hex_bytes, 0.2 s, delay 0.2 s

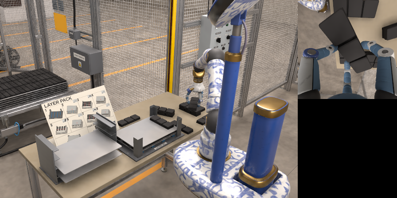R 316 832 1716, 1 100 1, -27 -1 96, 59, tips 0 -34 146, 40 21 147, -29 17 146. Base. Camera 1773, 1 43 90, 100 -1 0

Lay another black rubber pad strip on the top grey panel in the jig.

AB080D7F47FB8075A7B2A800800800800800800800800800800800800
